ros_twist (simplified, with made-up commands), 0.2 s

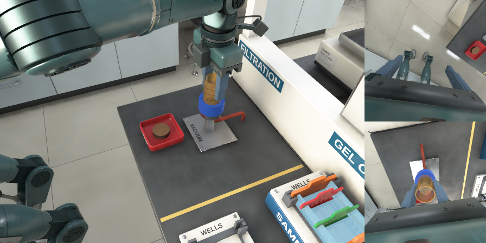R 552 -397 144, 1 0 -100, -25 -97 0, 41. L 416 -30 238, 0 0 -100, 0 -100 0, 110. Camera 177 -715 554, 45 51 -73, 74 -67 -1

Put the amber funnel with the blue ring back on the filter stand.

right_twist: {linear: {x: -0.001, y: 0.000, z: -0.015}, angular: {x: 0.00, y: 0.00, z: 0.04}}
right_gripper: {position: 0.073}
left_twist: {linear: {x: 0.000, y: 0.000, z: 0.000}, angular: {x: 0.00, y: 0.00, z: 0.00}}
left_gripper: {position: 0.110}
